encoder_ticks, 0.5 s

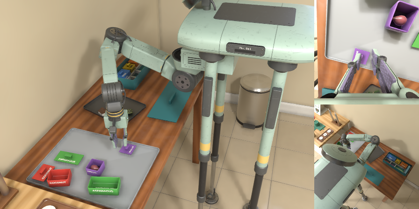R joints 7 109 -84 128 -72 83 13, 414 318 75, 0 0 -100, 95 30 0, 28. Torso joints 565. Base. Camera -110 1132 961, 32 -74 -60, -93 -36 -5
2129,3284,1092,3502,1233,2996,2196,28,565,0,0,2048

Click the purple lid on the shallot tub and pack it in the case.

2164,3257,1096,3572,1208,2999,2426,28,566,0,0,2048
